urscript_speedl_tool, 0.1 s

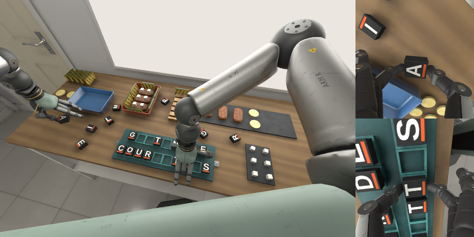R 36 602 202, 2 100 -9, -22 -9 -97, 39, tips 0 -29 145, 23 78 145, 0 28 147, -23 89 140. L -560 557 410, 5 100 1, -95 5 -32, 35, tips 0 28 145, 23 -86 142, 0 -24 146, -23 -79 144. Base. Camera 638, 0 81 59, 100 0 0

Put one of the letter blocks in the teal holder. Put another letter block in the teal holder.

speedl(in_tool([0.002, 0.002, -0.019, 0.00, 0.00, 0.00]), a=5) # right
rq_move(164) # right
set_thumb([0.000, -0.032, 0.000]) # right
set_index([0.000, 0.000, 0.000]) # right
set_middle([0.000, 0.038, -0.001]) # right
set_ring([0.000, 0.000, 0.000]) # right
speedl(in_tool([0.133, -0.198, -0.014, 0.05, -0.03, -0.58]), a=5) # left
rq_move(215) # left
set_thumb([0.000, 0.000, 0.000]) # left
set_index([0.000, 0.000, 0.000]) # left
set_middle([0.000, -0.010, 0.010]) # left
set_ring([0.000, 0.000, 0.000]) # left
set_base([0.000, 0.000, 0.00])
